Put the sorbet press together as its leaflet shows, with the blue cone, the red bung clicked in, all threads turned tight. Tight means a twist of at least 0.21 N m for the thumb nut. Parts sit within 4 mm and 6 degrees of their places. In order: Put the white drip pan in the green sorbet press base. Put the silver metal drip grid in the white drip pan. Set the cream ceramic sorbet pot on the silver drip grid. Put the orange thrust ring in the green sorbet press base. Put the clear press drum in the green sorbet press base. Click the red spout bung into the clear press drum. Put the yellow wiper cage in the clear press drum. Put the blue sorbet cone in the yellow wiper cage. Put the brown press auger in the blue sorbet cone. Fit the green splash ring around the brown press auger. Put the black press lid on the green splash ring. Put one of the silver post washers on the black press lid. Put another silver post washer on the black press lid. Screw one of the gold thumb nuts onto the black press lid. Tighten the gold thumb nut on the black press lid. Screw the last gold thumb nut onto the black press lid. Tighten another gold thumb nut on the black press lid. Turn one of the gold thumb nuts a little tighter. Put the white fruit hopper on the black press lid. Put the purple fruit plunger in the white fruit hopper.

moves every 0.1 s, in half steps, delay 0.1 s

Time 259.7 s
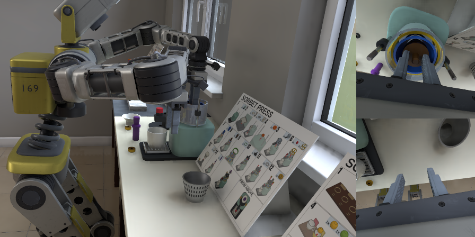C518 R501586482500600500529500404047e492534410 L519581542500600500527500404026e471522596

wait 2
L500486500
L501466502500502500500
L511442504502506499500e492474491
L526428509502514496520e493470485
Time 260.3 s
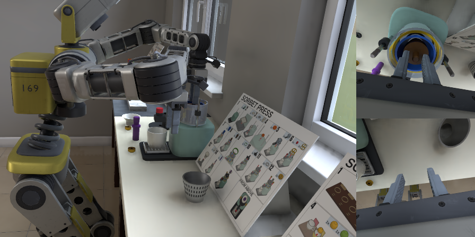C518 R501586482500600500529500404047e492534410 L520577542500600500526500403026e470520595

L554446520503528487500e500484484
L578474528502540480500e508504488
L591492533500546479500e512518493
L589502532500546479500e513522494
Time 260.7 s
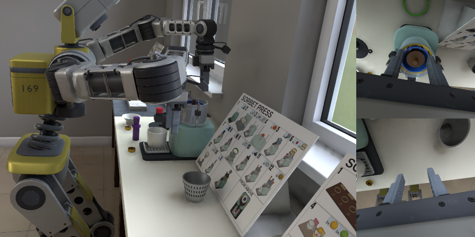C518 R501586482500600500529500404047e492534410 L531566546509600500507500400046e470517592

L580514530498546478500
L572526526495546478500
L562540524495546478500
L551552520492546478500
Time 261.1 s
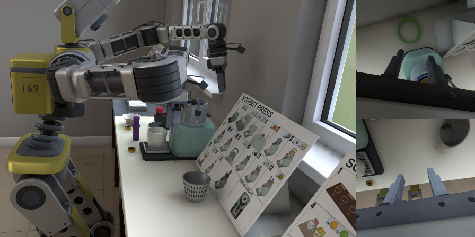C518 R501586482500600500529500404047e492534410 L549568553524597492471499404046e473524592

L537566516489546481500
L524580513487546482500
L515590511487546482500e491564533
L506596508487544485500
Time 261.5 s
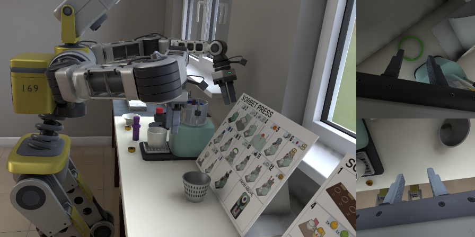C518 R501586482500600500529500404047e492534410 L557582556532591475440499420046e473537599

L502598506487542487500
L501598507485540489500
L500596506489530491500
L500590503492520494500
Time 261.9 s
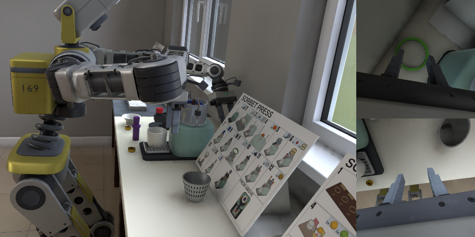C518 R501585482500600500529500404047e492534410 L558604558529584455417499444046e472553601

L500566500495512497500
L500542500
L500520500
hold
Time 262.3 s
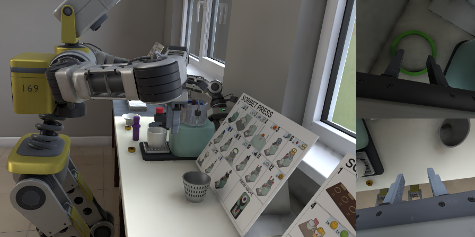C518 R501586482500600500529500404047e492534410 L558619559527581449412499453046e473563598

hold
L505512493
L508524485502500499500e512502480
L510528481e514506473
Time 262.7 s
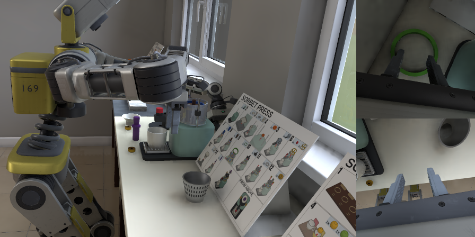C518 R501585482500600500529500404047e492534410 L559621558527582449412500452046e473564597

L511524485
L505516491
L502506496503500500531
hold
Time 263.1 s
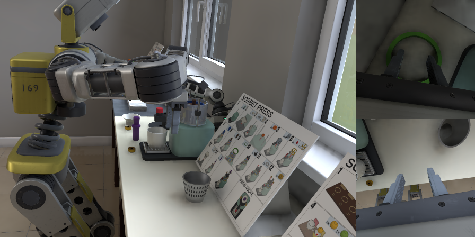C518 R501586482500600500529500404047e492534410 L560626555527582449412500453046e475566591

L500498500500500500500
hold
L500500500
hold
